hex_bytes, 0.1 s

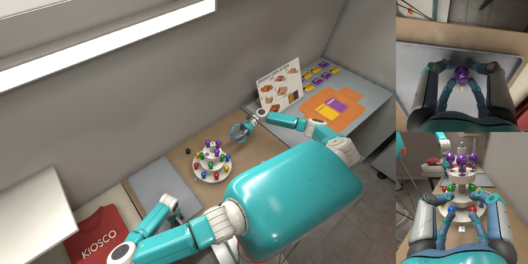R 174 998 741, -79 17 -59, -33 70 64, 44, tips 0 -29 123, 29 0 123, 0 29 123, -29 0 123. L -158 1140 340, 0 100 0, -3 0 -100, 38, tips 0 25 123, 25 0 124, 0 -26 123, -26 0 123. Base. Camera 1163, -3 79 62, 100 3 0

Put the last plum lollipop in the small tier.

800800800800800800A65800800800800800800800800800800800800800800800800800800C558007E08007D9800800800821800821800800800800800
